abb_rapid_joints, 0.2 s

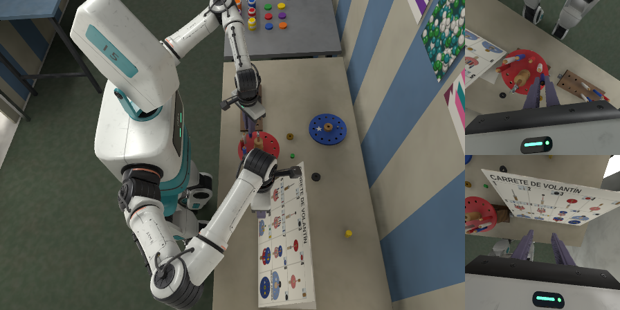R joints 134 55 -112 114 -62 94 60, 379 -249 315, 0 0 -100, -8 -100 0, 48. L joints 110 32 -102 118 105 -82 -62, 364 99 207, 0 0 -100, -57 82 0, 13. Torso joints 371. Base. Camera 358 -588 1226, -5 49 -87, 100 -4 -8
T_ROB_R: MoveAbsJ [133.6,55.0,-111.8,114.3,-62.4,94.1,60.0], vmax, fine, tool0;
T_ROB_R: g_MoveTo 48.2;
T_ROB_L: MoveAbsJ [110.3,32.3,-102.0,118.0,104.6,-81.6,-62.2], vmax, fine, tool0;
T_ROB_L: g_MoveTo 12.8;
Set_torso [370.7];
Set_base [0.0,0.0,0.0];

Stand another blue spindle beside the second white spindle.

T_ROB_L: MoveAbsJ [110.2,32.3,-102.1,118.1,104.5,-81.5,-62.1], vmax, fine, tool0;
T_ROB_L: g_MoveTo 7.7;
